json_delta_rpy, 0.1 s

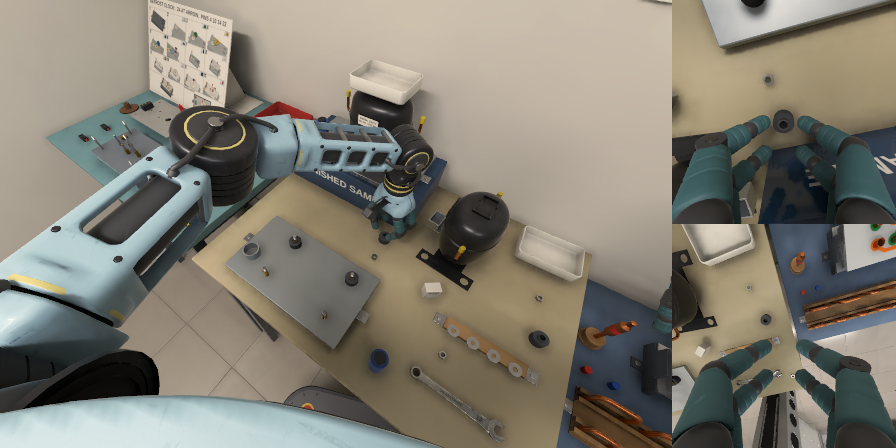R 315 -389 1034, 0 1 -100, -62 -79 -1, 24, tips 19 -20 131, 19 20 131, -19 20 131, -19 -20 131. L 521 -20 856, 0 0 -100, 59 80 0, 27, tips 18 21 131, 19 -22 131, -19 -21 131, -19 21 131. Base. Camera 125 13 1379, 58 14 -80, 22 -97 0

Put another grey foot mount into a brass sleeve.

{}
